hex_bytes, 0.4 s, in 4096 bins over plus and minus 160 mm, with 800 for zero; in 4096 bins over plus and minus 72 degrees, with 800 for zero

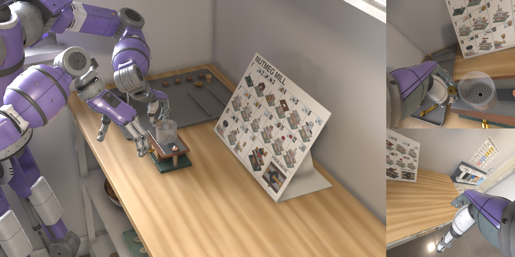R -170 805 1207, 0 100 0, 93 0 -36, 96, tips 15 -12 123, 21 106 124, 4 106 125, -13 107 122. L -114 1025 1656, 1 100 0, -58 0 -81, 20, tips 15 -30 124, 24 -64 125, 6 -66 125, -11 -43 56. Base. Camera 1120, 0 54 84, 100 0 0

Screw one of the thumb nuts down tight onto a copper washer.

8008008008008008000008008008008008008008008008008008008007FF7FD80D7FE80192BF4E800800800800800800800800800800800800800800800
